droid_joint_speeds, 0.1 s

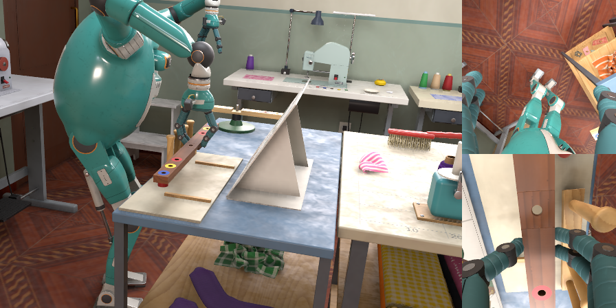R joints 59 122 -74 96 -62 63 4, 298 -626 925, -1 0 -100, -95 31 1, 30, tips 0 -24 145, 12 23 147, -12 23 146. L joints 66 90 -17 122 -69 112 1, 353 328 1076, 0 1 -100, 59 -81 -1, 126, tips 0 75 145, 12 -74 147, -12 -74 147. Torso joints 450. Base. Camera 280 -1950 1325, 9 95 -31, 100 -7 7

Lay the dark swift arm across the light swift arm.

[0.33, 0.10, 0.08, 0.32, -0.16, 0.26, 0.39, 0.88, 0.000, 0.000, 0.000, 0.000, 0.000, 0.000, 0.000, 0.000, 0.000, 0.03, 0.00, 0.00, 0.00, 0.01, 0.01, 0.01, 0.00, 0.000, 0.000, 0.000, 0.000, 0.000, 0.000, 0.000, 0.000, 0.000, -0.004, 0.000, 0.000, 0.00]
